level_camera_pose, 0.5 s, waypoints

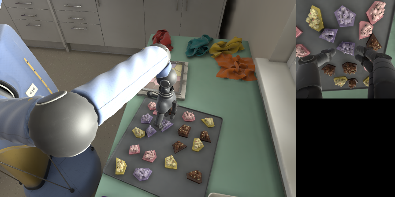R 53 781 595, 0 100 0, 53 0 85, 60, tips 0 -42 177, 15 41 178, -15 41 179. Base. Camera 835, -2 73 69, 100 3 0
R513695399500600500553500585060t500500500i500500500m500500500 B500500500

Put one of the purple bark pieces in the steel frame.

R513699399500600500553500585035t500513500i500487500m500487500 B500500501
